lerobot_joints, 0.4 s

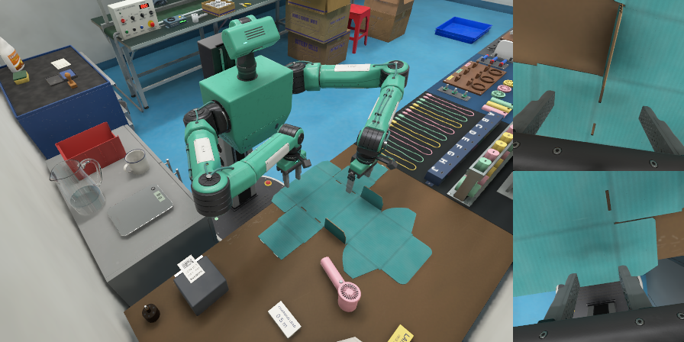R joints 101 29 -97 134 -89 84 -76, 382 -69 67, 10 -1 -99, 0 -100 1, 50. L joints 101 33 -101 105 98 -83 71, 556 110 65, 0 0 -100, 2 -100 0, 108. Torso joints 513. Base. Camera 912 -649 931, -55 42 -72, 65 76 -5
{"right_j1.pos": 101.5, "right_j2.pos": 29.3, "right_j3.pos": -96.7, "right_j4.pos": 133.8, "right_j5.pos": -89.4, "right_j6.pos": 84.3, "right_j7.pos": -76.0, "right_grip.pos": 46, "left_j1.pos": 100.9, "left_j2.pos": 33.0, "left_j3.pos": -100.5, "left_j4.pos": 104.7, "left_j5.pos": 97.8, "left_j6.pos": -83.1, "left_j7.pos": 71.3, "left_grip.pos": 98, "t1.pos": 513.3, "forward.pos": 0.0, "left.pos": 0.0, "turn_left.pos": 0.0}

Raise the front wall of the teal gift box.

{"right_j1.pos": 100.9, "right_j2.pos": 23.8, "right_j3.pos": -97.0, "right_j4.pos": 140.5, "right_j5.pos": -91.4, "right_j6.pos": 84.0, "right_j7.pos": -63.6, "right_grip.pos": 46, "left_j1.pos": 100.7, "left_j2.pos": 32.9, "left_j3.pos": -100.6, "left_j4.pos": 104.6, "left_j5.pos": 97.7, "left_j6.pos": -83.0, "left_j7.pos": 71.2, "left_grip.pos": 98, "t1.pos": 513.2, "forward.pos": 0.0, "left.pos": 0.0, "turn_left.pos": 0.0}
